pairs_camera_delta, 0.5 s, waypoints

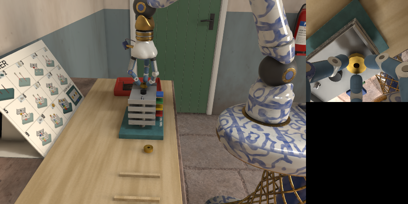R -32 -76 864, -2 89 45, 93 -15 33, 25, tips 0 -21 146, 17 10 146, -18 9 146. Base. Camera 487, 2 -89 -45

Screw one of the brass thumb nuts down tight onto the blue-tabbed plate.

position x=+0 y=+0 z=+0 rotation rx=+1.2 ry=-56.8 rz=-28.7 grip=+5 thumb thumb_x=+0 thumb_y=-2 thumb_z=+1 index index_x=+2 index_y=+1 index_z=+1 middle middle_x=-2 middle_y=+2 middle_z=+1 | base forward=+0 left=+0 turn_left=+0.0
